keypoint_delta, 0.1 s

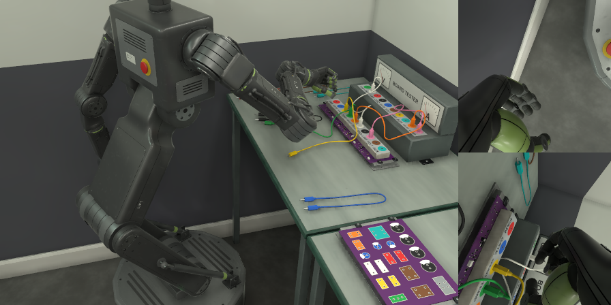R 380 761 1519, 86 44 -26, 28 3 96, 12, tips 18 28 107, 18 66 108, 6 44 74, -10 40 66, -21 39 59. L -523 1230 1412, -33 65 -68, 6 -71 -71, 36, tips 15 -21 124, 21 -72 126, 4 -73 125, -12 -73 122, -27 -75 109. Base. Camera 1668, 0 55 83, 100 1 0

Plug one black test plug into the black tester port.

R484485500482532503483533512t500499500i500500500m500500500r500500500l500500500 L500500500500497497500503503t500500500i500500500m500499500r500500500l500499500 B500500500
